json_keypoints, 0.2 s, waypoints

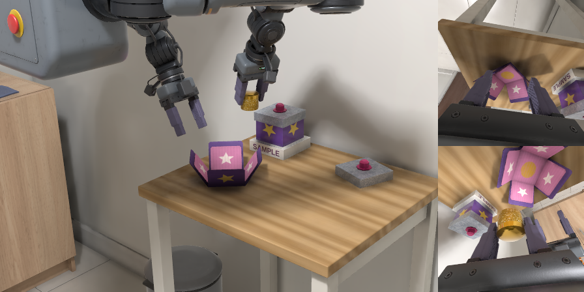R 500 -19 206, 13 40 -91, -95 31 0, 46. L 430 127 109, 1 -47 -88, 100 3 0, 64. Base. Camera -596 -1114 708, 62 69 -38, 73 -68 -4
{"right": {"points": [484.4, -67.0, 314.5, 531.2, -28.9, 205.6, 468.6, -8.7, 205.6]}, "left": {"points": [428.0, 182.7, 215.0, 471.7, 127.9, 108.9, 387.6, 125.4, 108.9]}, "base": [0.0, 0.0, 0.000]}

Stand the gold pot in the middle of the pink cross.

{"right": {"points": [442.9, -56.0, 303.5, 486.8, -16.4, 194.7, 428.4, 1.3, 194.7]}, "left": {"points": [428.1, 182.7, 215.9, 472.0, 127.8, 109.9, 388.0, 125.4, 109.7]}, "base": [-0.1, 0.0, 0.000]}
